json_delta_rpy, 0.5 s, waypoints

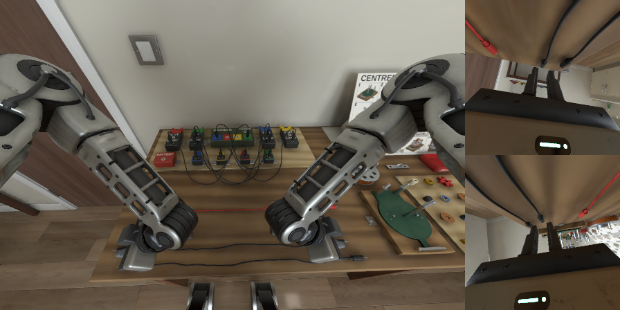R 232 -259 37, 2 -77 -64, 100 3 -1, 18. L 214 260 37, -3 76 -65, -100 -3 0, 18. Base. Head 0 47. Camera 120 0 465, 68 0 -73, 0 -100 0

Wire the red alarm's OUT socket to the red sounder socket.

{"right": {"position": {"x": -0.1, "y": -13.8, "z": -19.5}, "rotation": {"roll": 0.0, "pitch": 0.0, "yaw": -0.2}}, "left": {"position": {"x": -0.4, "y": 12.6, "z": -19.8}, "rotation": {"roll": 0.2, "pitch": -0.1, "yaw": 0.4}}}
